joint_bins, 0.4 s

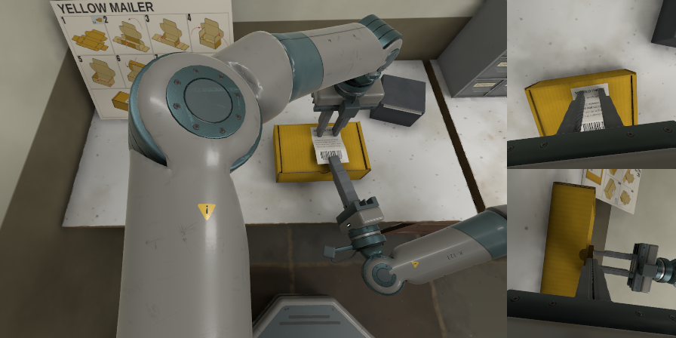R joints 68 18 -117 116 -30 -96 18, 625 20 87, 98 21 -5, 5 1 100, 0. L joints 99 7 -117 67 109 -70 56, 714 23 86, 1 0 -100, 3 -100 0, 29. Torso joints 679. Base. Camera 383 211 636, 38 1 -92, -1 -100 -1

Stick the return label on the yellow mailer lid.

123 135 124 150 118 112 120 48 125 127 128 124 128 128 126 59 127 128 128 128
